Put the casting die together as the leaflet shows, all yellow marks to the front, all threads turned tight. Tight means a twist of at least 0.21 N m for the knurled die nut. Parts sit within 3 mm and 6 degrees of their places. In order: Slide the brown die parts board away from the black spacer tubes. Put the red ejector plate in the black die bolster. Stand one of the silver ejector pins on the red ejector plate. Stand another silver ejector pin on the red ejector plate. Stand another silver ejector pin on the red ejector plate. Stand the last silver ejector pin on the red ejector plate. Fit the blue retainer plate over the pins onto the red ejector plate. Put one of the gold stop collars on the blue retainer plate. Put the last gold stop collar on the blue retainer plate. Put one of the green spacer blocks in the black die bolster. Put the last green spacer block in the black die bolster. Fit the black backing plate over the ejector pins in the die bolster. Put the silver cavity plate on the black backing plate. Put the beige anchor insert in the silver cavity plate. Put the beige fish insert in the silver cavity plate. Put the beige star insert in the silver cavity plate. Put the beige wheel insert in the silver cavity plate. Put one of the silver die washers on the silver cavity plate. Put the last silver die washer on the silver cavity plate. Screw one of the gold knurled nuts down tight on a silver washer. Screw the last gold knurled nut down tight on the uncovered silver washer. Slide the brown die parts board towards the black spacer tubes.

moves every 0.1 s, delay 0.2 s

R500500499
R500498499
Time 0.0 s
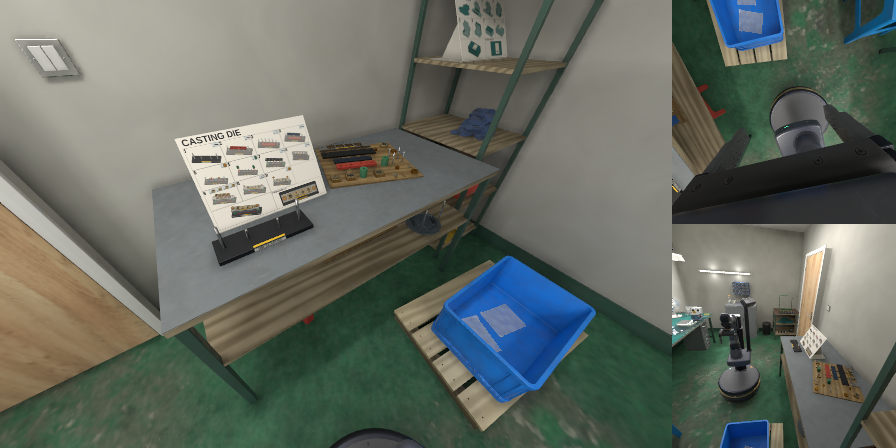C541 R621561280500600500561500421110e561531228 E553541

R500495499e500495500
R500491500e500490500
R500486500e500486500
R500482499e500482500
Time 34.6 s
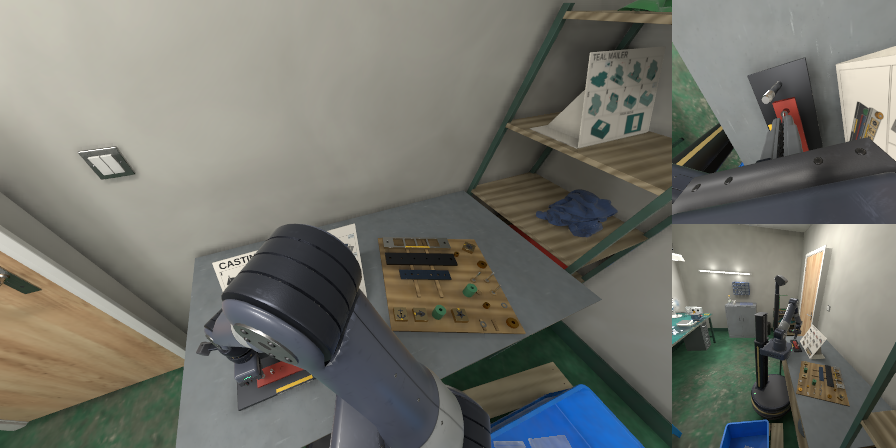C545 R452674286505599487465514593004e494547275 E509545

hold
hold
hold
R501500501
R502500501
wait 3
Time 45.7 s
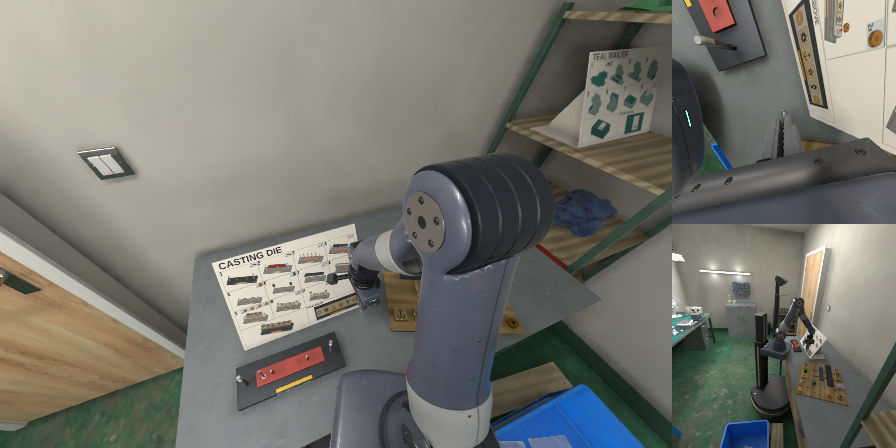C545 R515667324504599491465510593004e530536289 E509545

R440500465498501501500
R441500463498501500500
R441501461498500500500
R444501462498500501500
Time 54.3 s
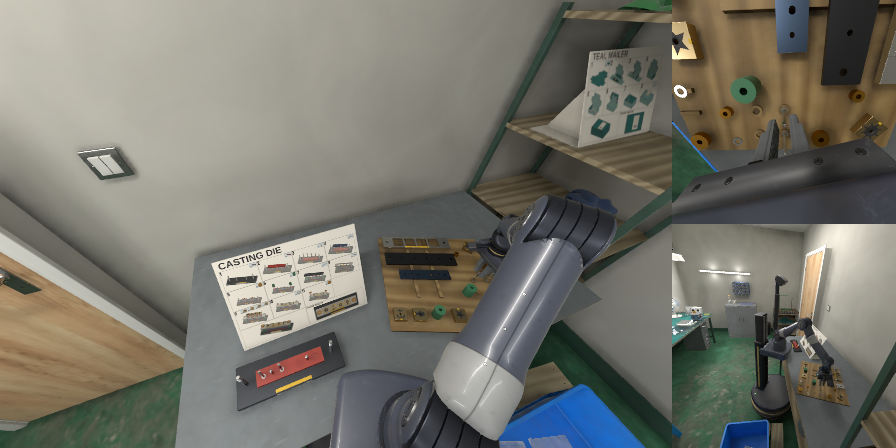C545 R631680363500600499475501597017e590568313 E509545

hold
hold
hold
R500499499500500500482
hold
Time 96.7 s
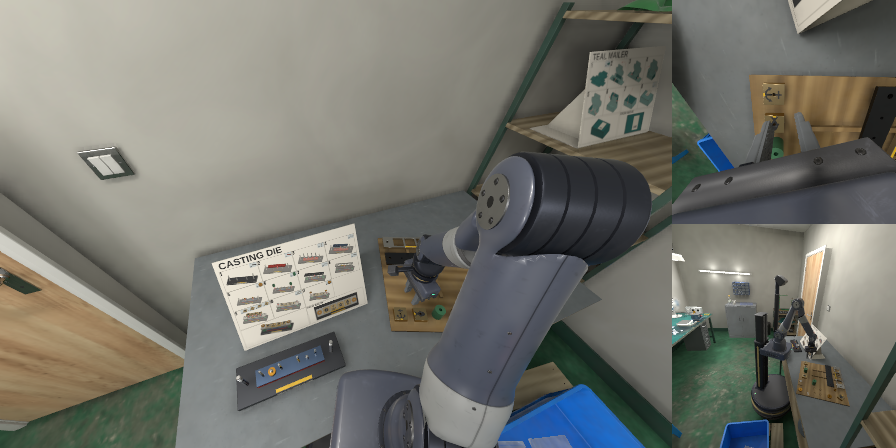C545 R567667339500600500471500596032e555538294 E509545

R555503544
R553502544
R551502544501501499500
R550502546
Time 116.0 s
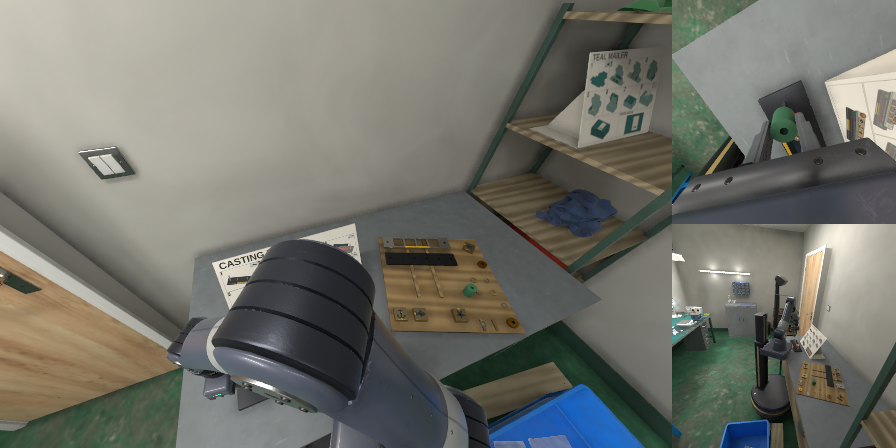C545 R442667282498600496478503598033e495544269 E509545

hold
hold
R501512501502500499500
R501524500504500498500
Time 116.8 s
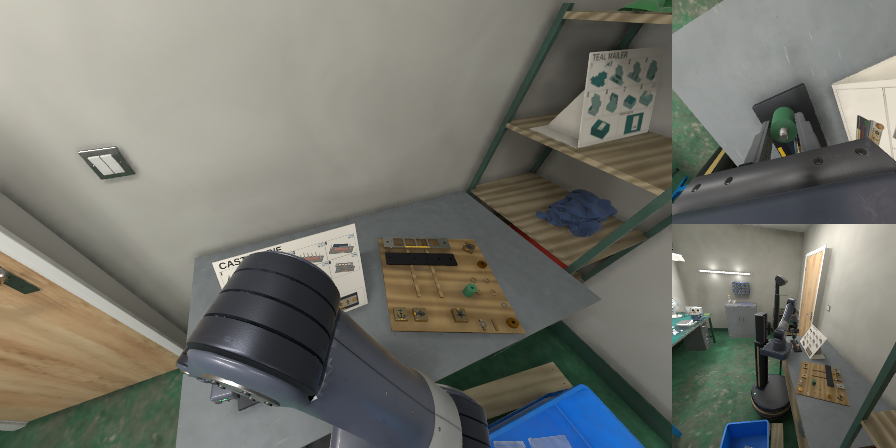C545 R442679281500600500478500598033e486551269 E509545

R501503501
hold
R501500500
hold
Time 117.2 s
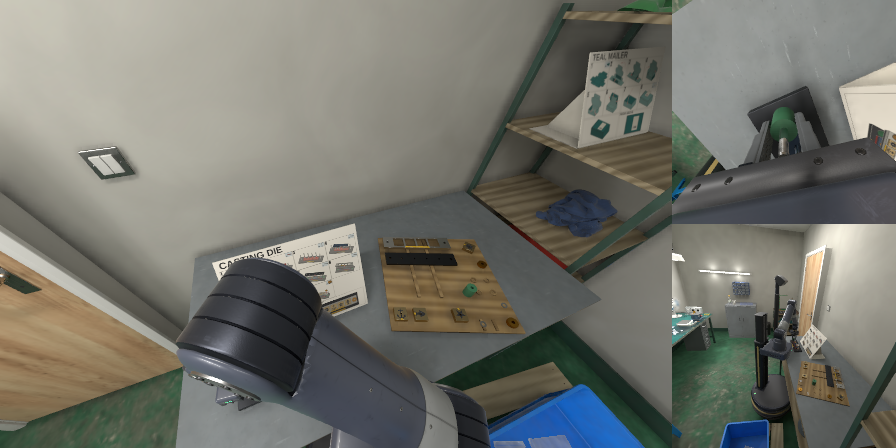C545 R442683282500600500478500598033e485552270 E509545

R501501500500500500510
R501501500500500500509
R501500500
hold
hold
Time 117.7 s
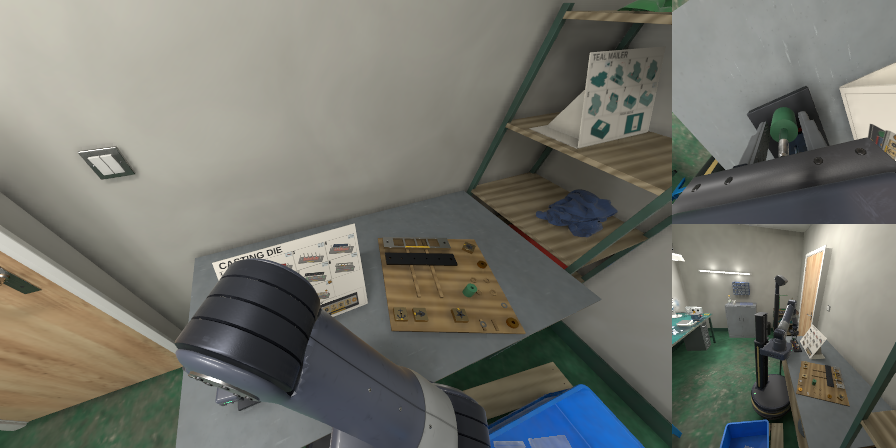C545 R442683282500600500478500598042e484553270 E509545

hold
R502479500500500500504
R506459502
R523454509
R542463516500501500500
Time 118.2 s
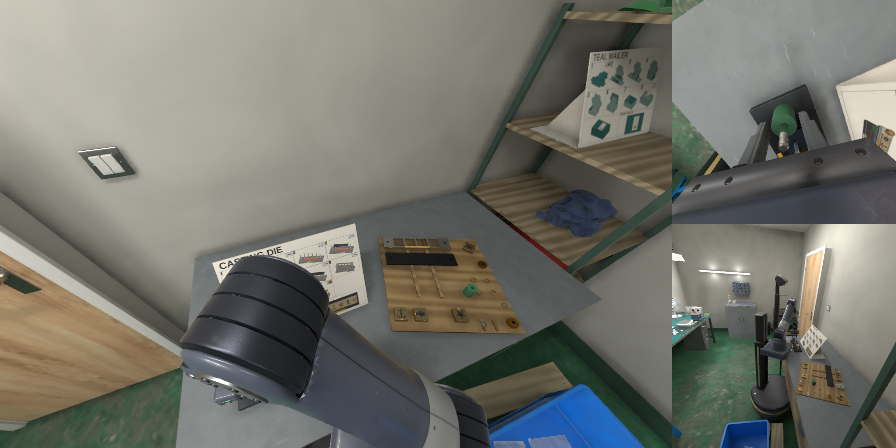C545 R443674282500600500478500598046e491547268 E509545

R555478521500502500500
R563491523500502500500
R564499524500503499500
R565501525500503499500
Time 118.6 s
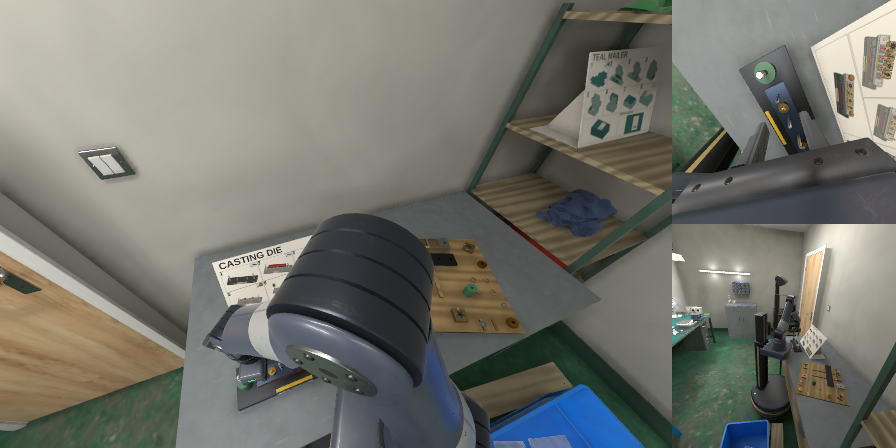C545 R465664290500600500480500598046e510536270 E509545

R565502525500502500500
R567502525501502500500
R566502525501503499500
R566502525
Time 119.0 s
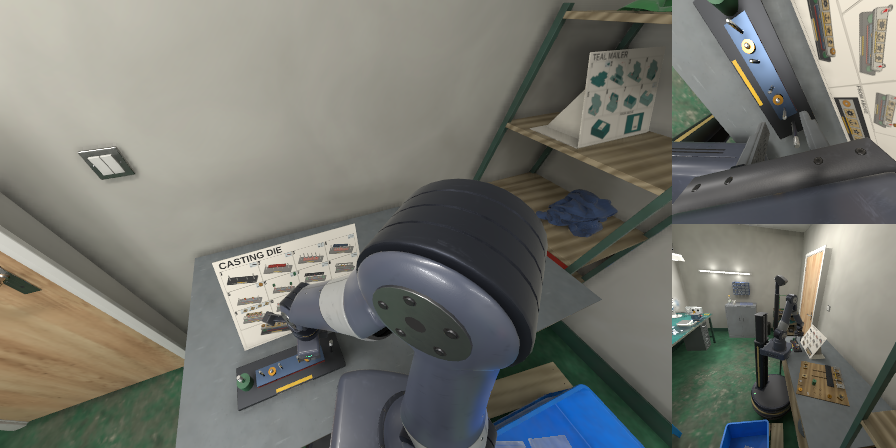C545 R493665301499600500484500599046e524532273 E509545

R566503525500502499500
R566502525501503499500
R567502526501503499500
R566502525501502499500
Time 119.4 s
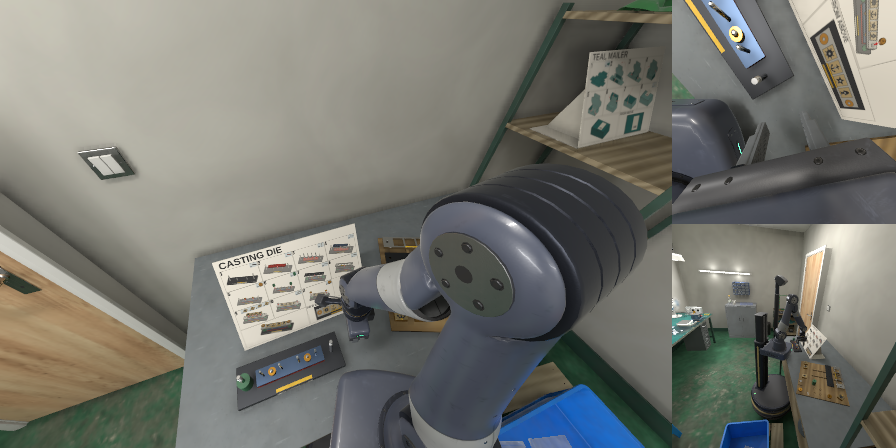C545 R521665312499600500488500599046e535531277 E509545

R567502526500502499500
R567502525500502498500
R567502525501503498500
R567502525501503499500
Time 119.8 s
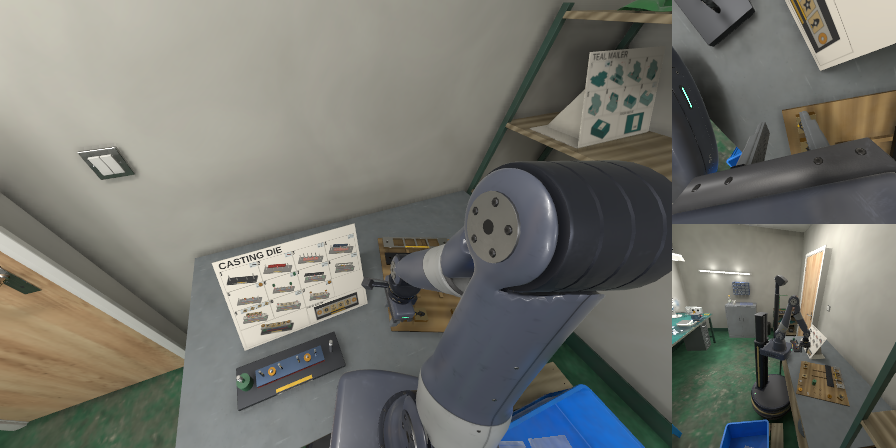C545 R549666322499600499492501600046e546533283 E509545

R566502525500502499500
R567503526500502499500
R566503525500502499500
R567502525500503499500
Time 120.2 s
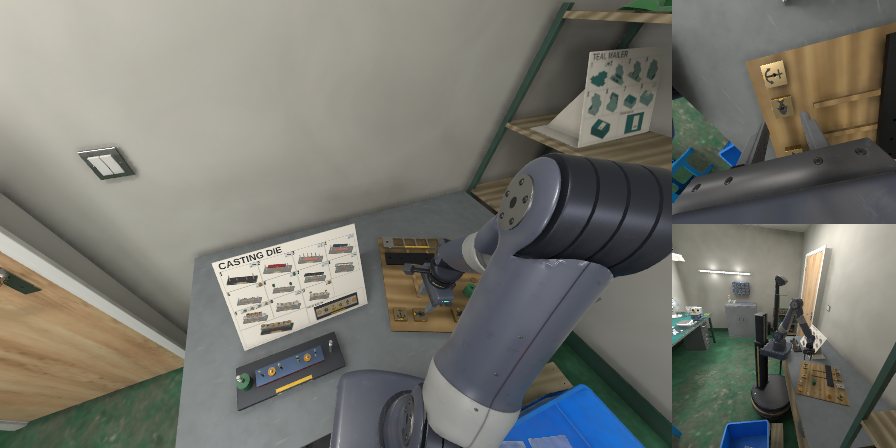C545 R577667333499600500496500600046e560537291 E509545

R567502525
R565503525500502499500
R561506523
R552510519
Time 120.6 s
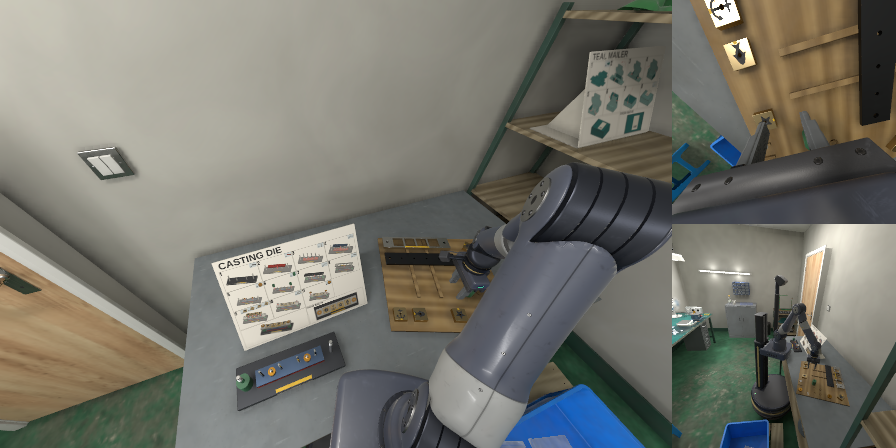C545 R606668344499600499499501600046e574546299 E509545

R533514513
R514517506
R504512502501501499500
hold
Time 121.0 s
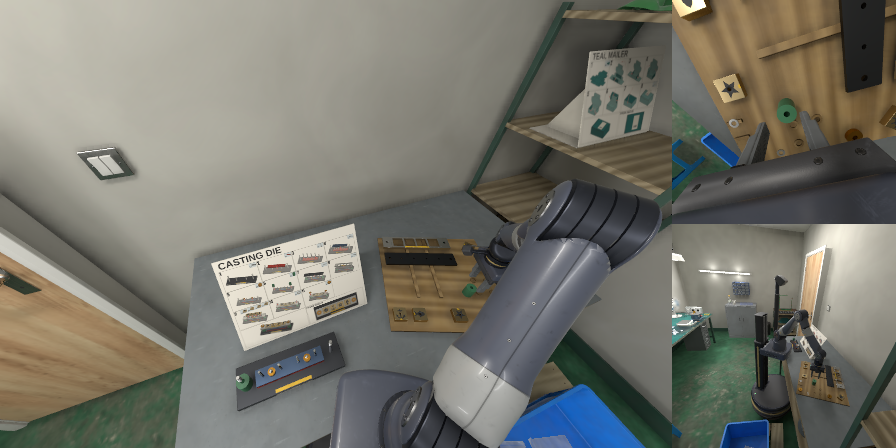C545 R621674350500600499500501600046e584554304 E509545

hold
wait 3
R499499499
R498499499
hold
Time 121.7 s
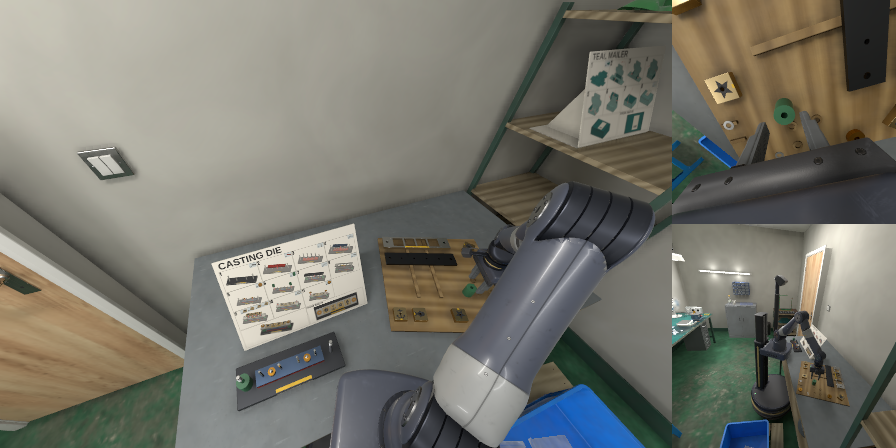C545 R621675350500600500501500600046e584555305 E509545

hold
hold
R500516500
R500530500
R500527500499500499500
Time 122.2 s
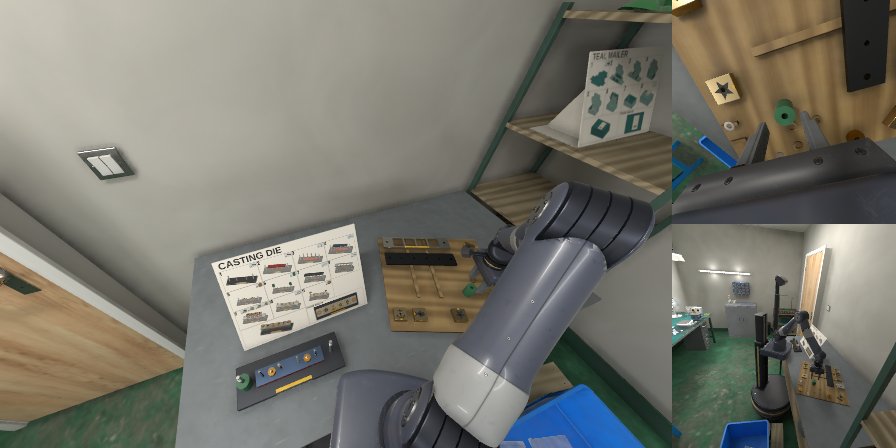C545 R621675350500600500501500600046e585556306 E509545

R500513499
R500504499500500500500
R500501499
hold
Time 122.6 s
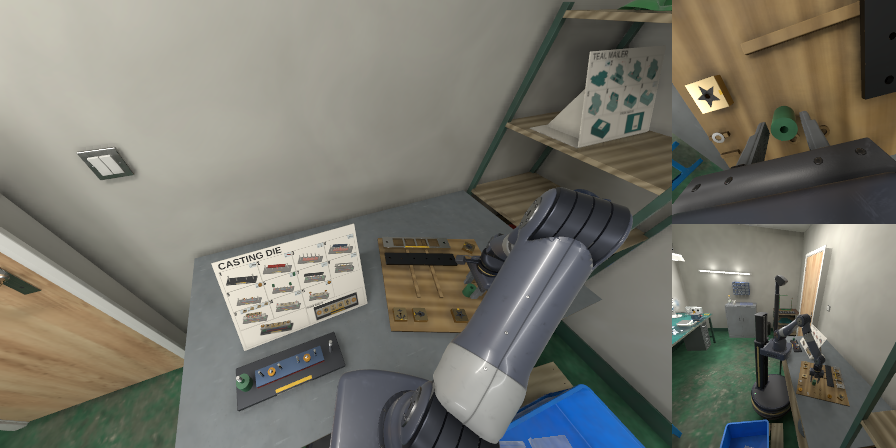C545 R621685350501600499501501600046e587561309 E509545

hold
R500499499500500500460
R500499499500500500460
R500499500500500500460
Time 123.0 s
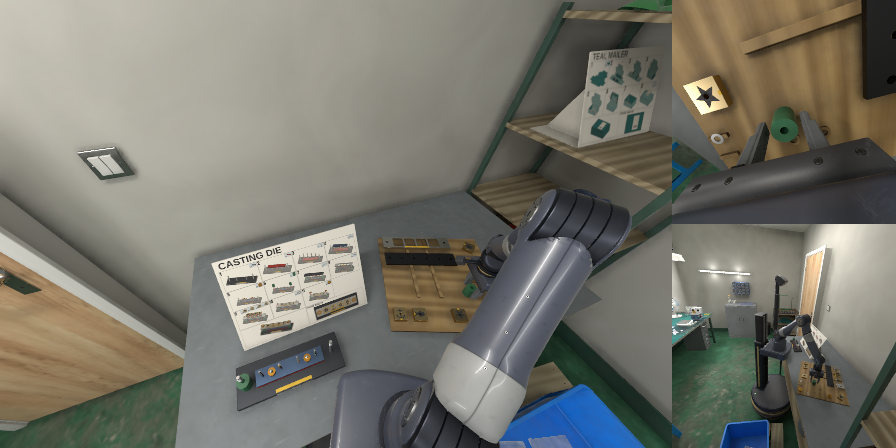C545 R621685350500600499501501600041e587561309 E509545

hold
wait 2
R493485497
R483472493
R464471485501501500500
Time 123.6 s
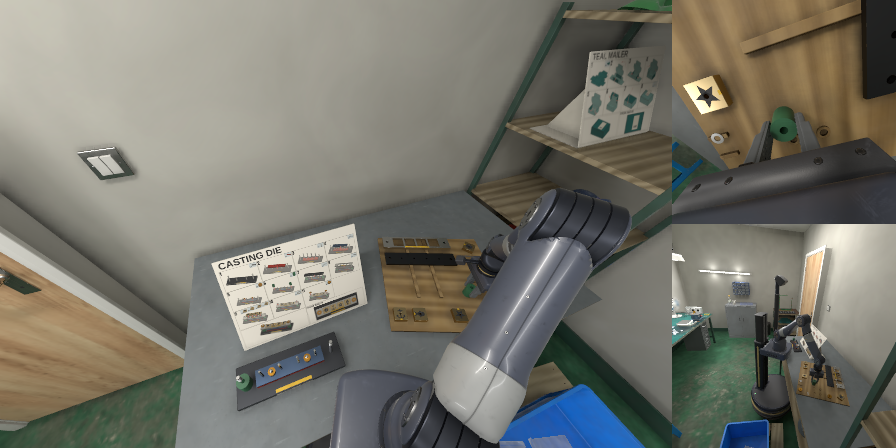C545 R620685350500600499501501600033e586559308 E509545

R447479479501503500500
R440484476500504500500
R440486476499504500500
R440487476500505501500
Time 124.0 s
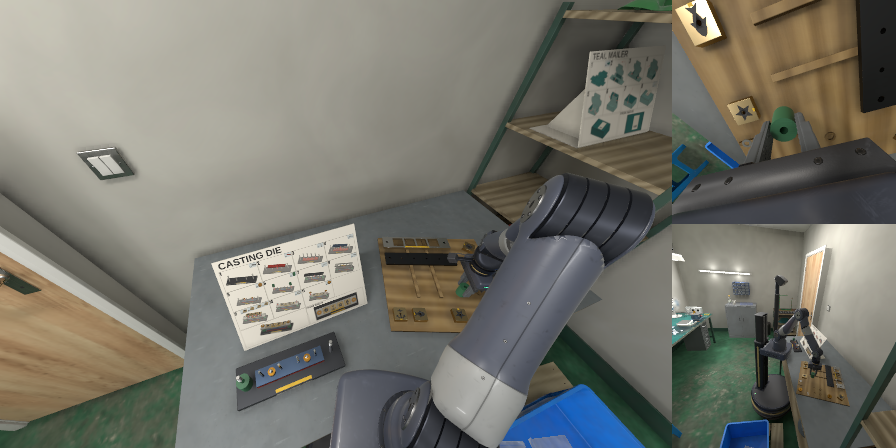C545 R603674343501600500504500600033e573546300 E509545

R438487476500505501500
R439487476500505501500
R438487476500505501500
R438487475500505501500
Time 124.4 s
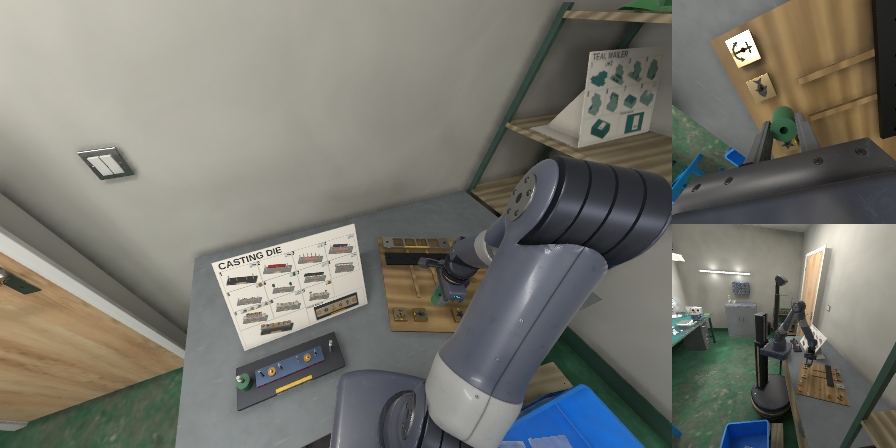C545 R577669333501600500511500599033e558537291 E509545

R439488476500504501500
R438487476500504501500
R438487476500505501500
R438487476500505501500
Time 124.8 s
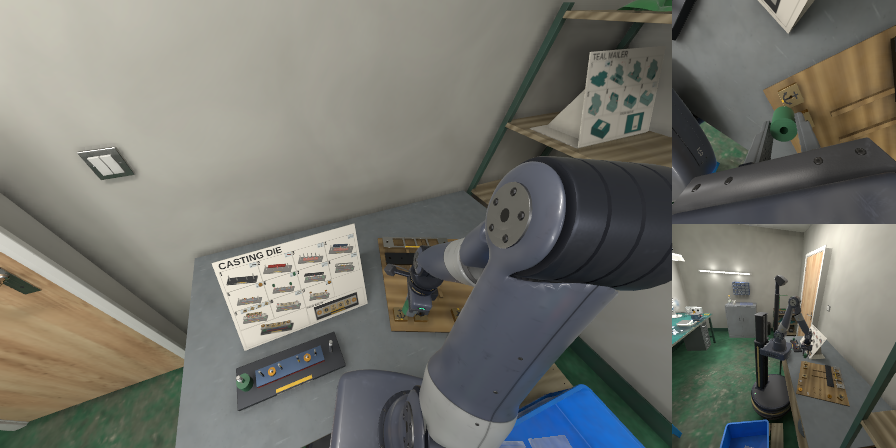C545 R550664322501600500517500598033e545531278 E509545

R439487476499505501500
R439487476499505501500
R440489477500504502500
R443492478500503502500
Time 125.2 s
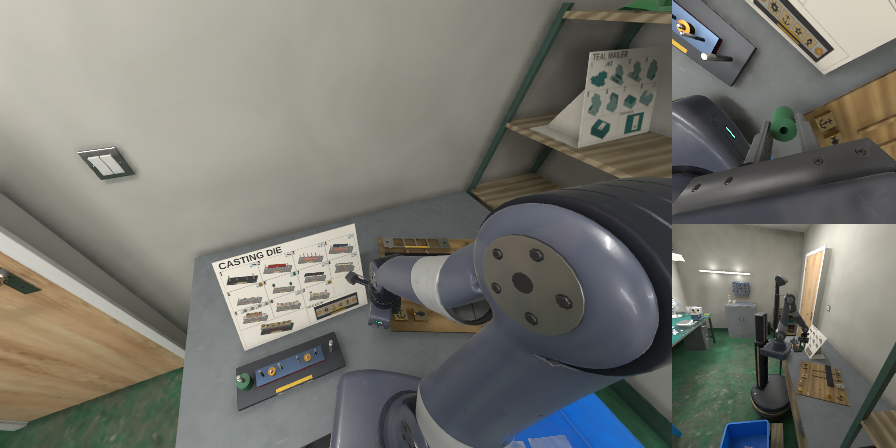C545 R524658312501600500525500597033e539529267 E509545

R450496480499502501500
R468505488
R484513495
R495511499500501501500
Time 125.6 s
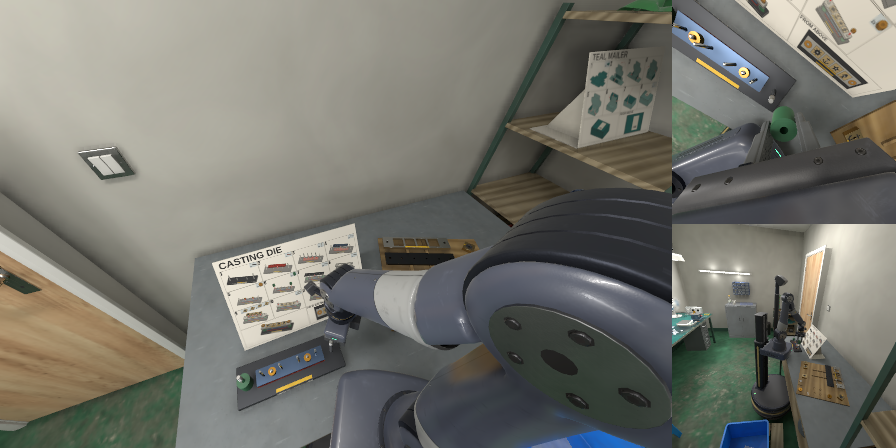C545 R501656303501600500528500596033e533530266 E509545

R499505500
R500501500
hold
R501499500
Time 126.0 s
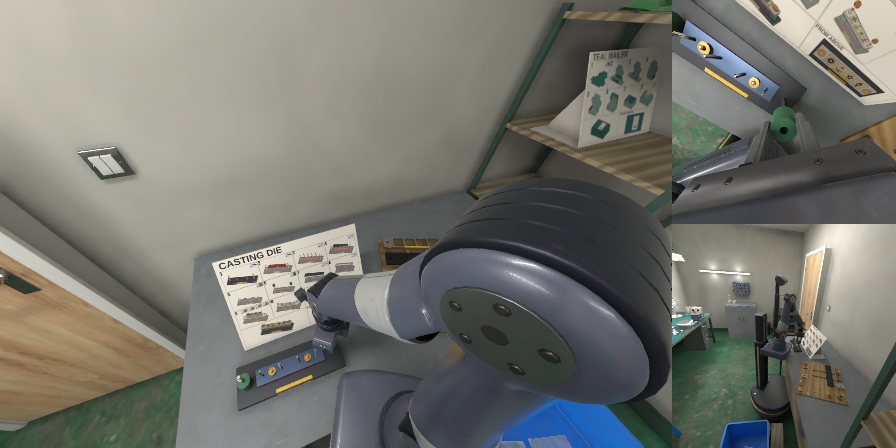C545 R499660302500600500529500596033e530530269 E509545

hold
hold
hold
R501499500
R502499500
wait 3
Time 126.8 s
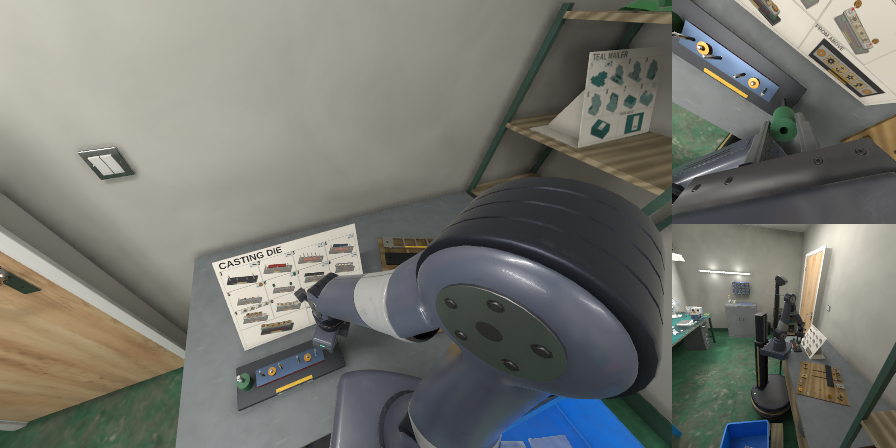C545 R499661302500600500529500596033e530530269 E509545

R501501500
R500504500
R500507500
R501508500
R502510501498500500500
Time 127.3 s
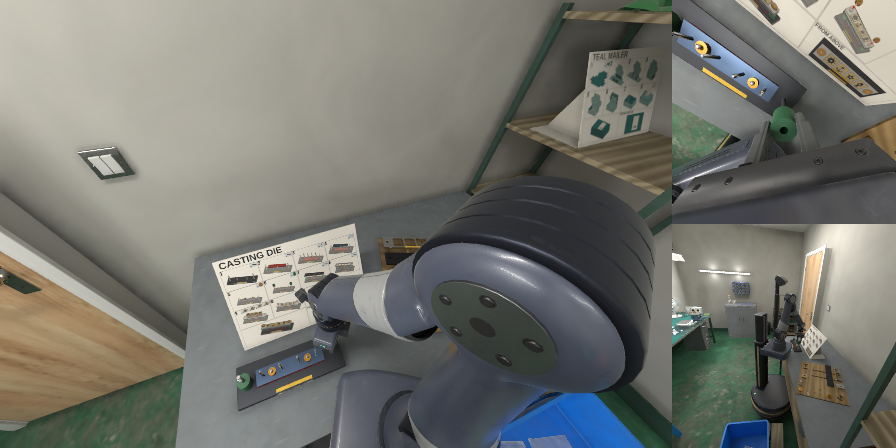C545 R499662302500600500529500596033e528531271 E509545

R502512502497500501500
R502512502
R502509502
hold
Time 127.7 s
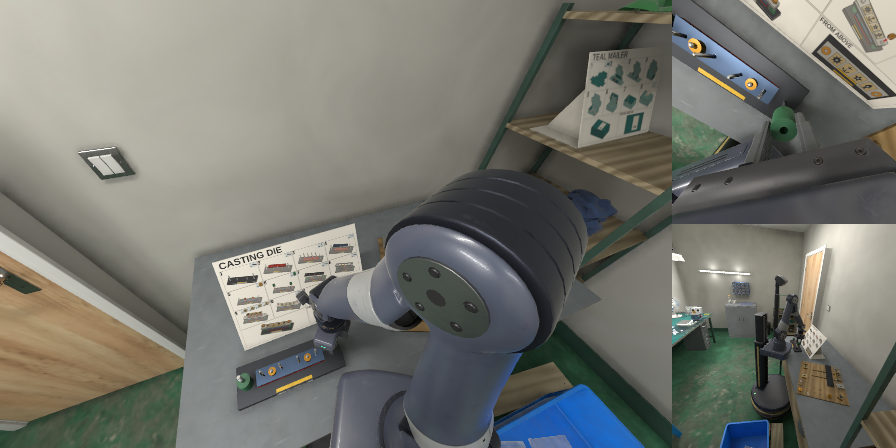C545 R499667302499600496529504596033e525533277 E509545

R502501502
hold
hold
R501512501502500499500
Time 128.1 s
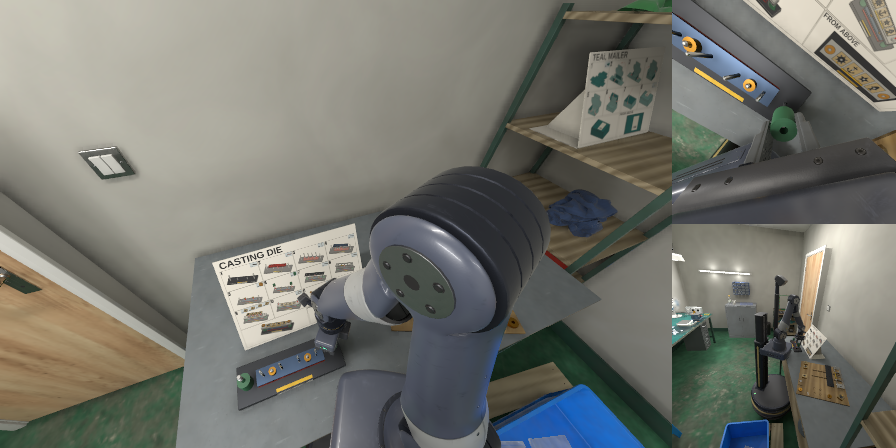C545 R499669302499600497529504596033e524534278 E509545

R501524500503500499500
R501529500502500499500
R501526500
R501518500
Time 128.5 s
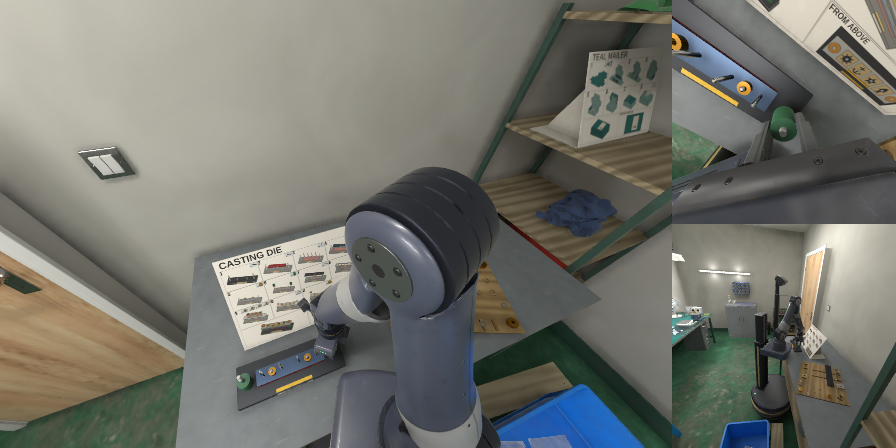C545 R499678302500600499529501596033e516538284 E509545

R501509500
hold
hold
R501502500500500500510
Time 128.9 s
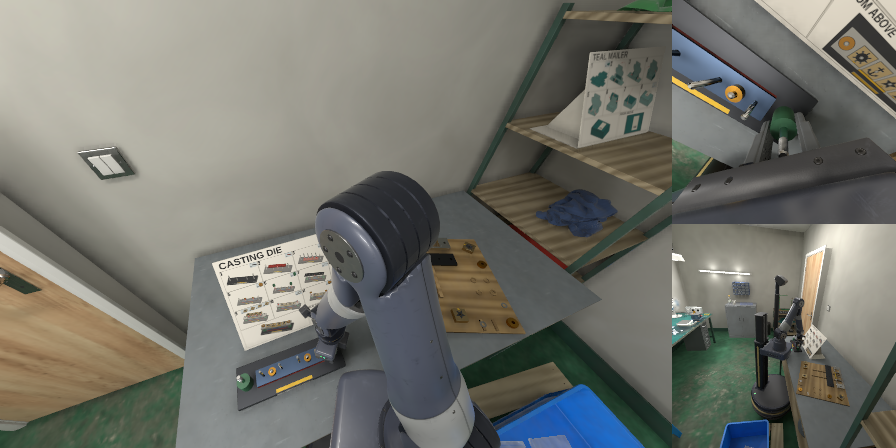C545 R499683302500600500530500596033e511542289 E509545

R501502500500500500509
hold
hold
hold
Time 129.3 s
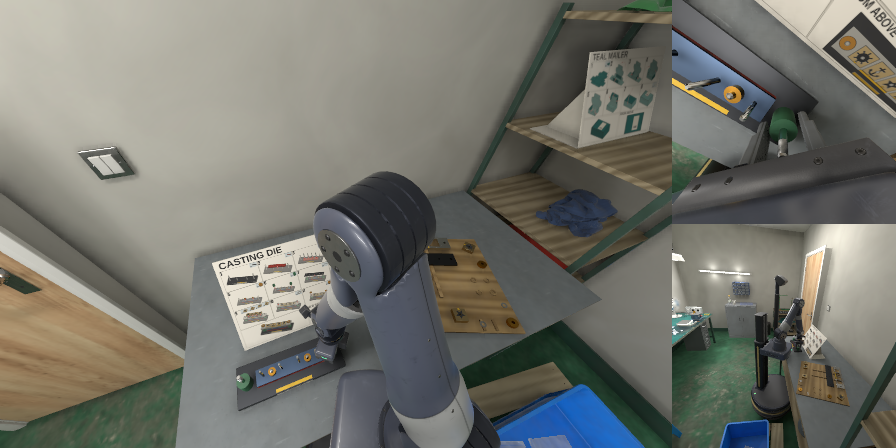C545 R499683302500600500529500596042e511542289 E509545

hold
R501480499500500500526
R502461501500499500500
R510451508500498500500
R519451517500498500500
R533467530500497500500
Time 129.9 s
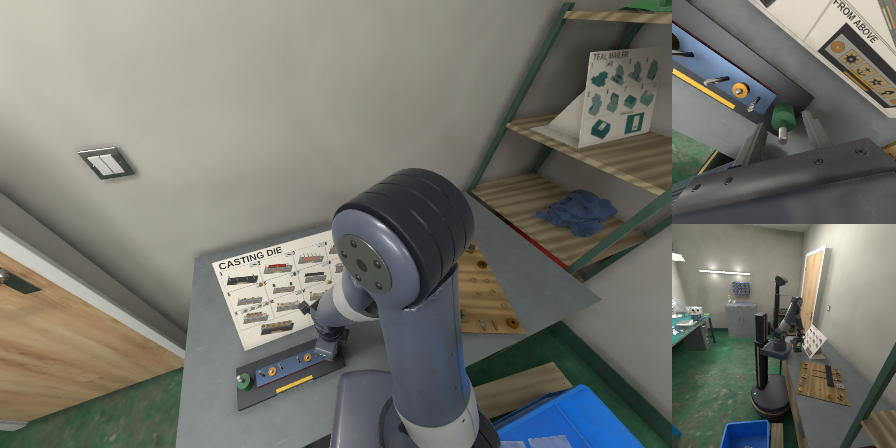C545 R500672303500600500528500596061e523534278 E509545

R544486541500496500500
R548499546500495499500
R550505546500495499500
R550508546501496499500
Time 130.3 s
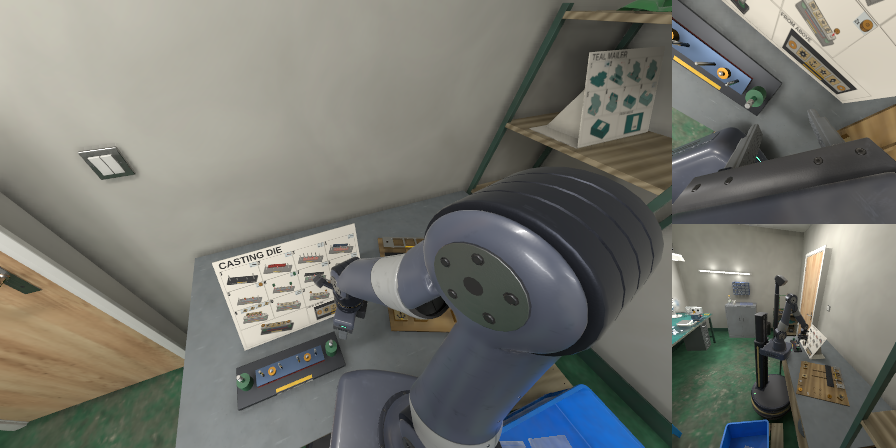C545 R514661317500600499524501597068e535532277 E509545

R551508547501496499500
R551508547500495499500
R551508546500495499500
R550508546501496499500
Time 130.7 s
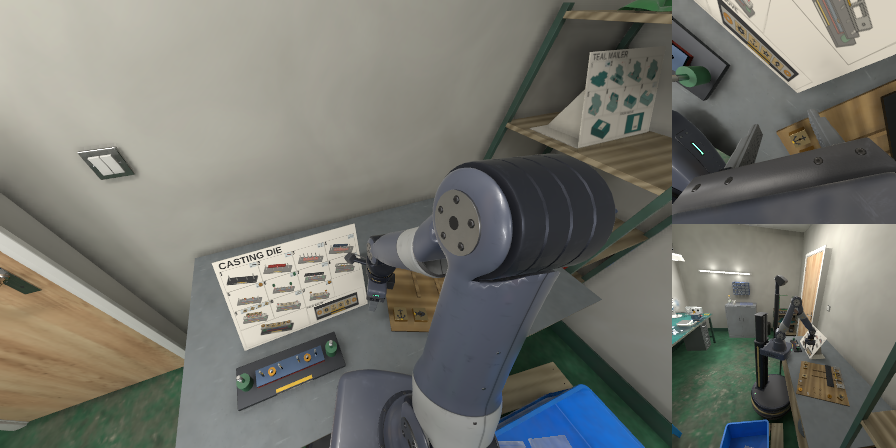C545 R535664337500600499517501599068e542536292 E509545

R549508546501496499500
R550508546501495499500
R550508545501495500500
R550508545501496500500
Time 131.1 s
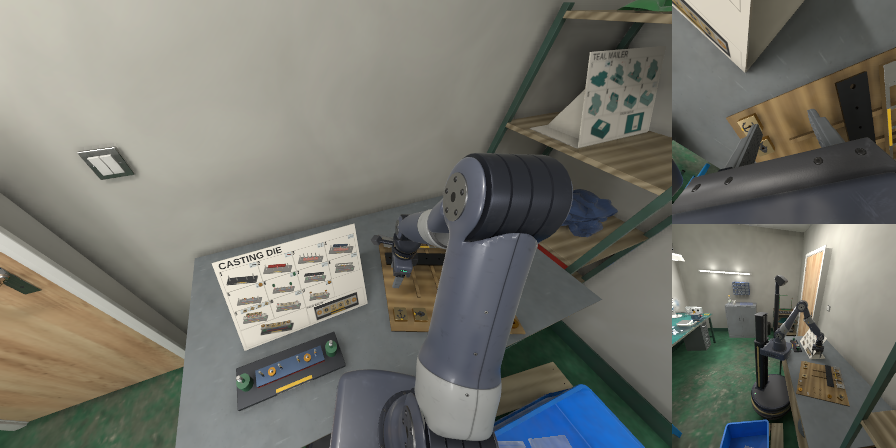C545 R556667358500600499510501600068e551545306 E509545

R549509546500496499500
R545511542500496499500
R538513535
R525517522
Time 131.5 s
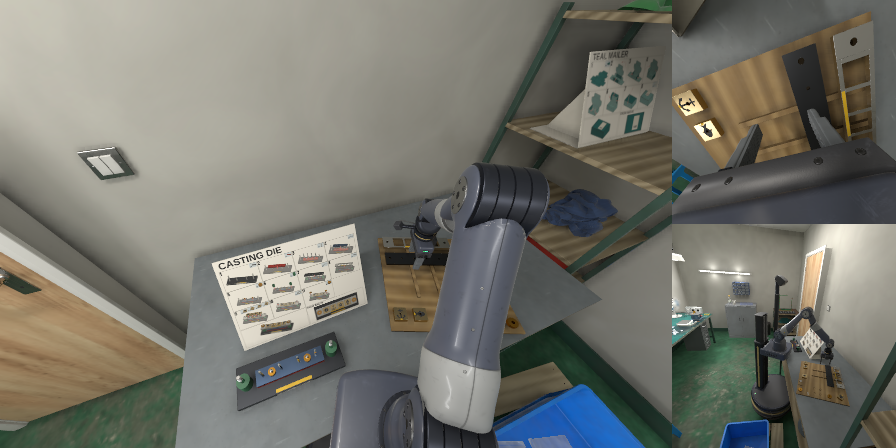C545 R577671377500600499503501600068e562557318 E509545

R510518509
R503511502
R501503500
hold
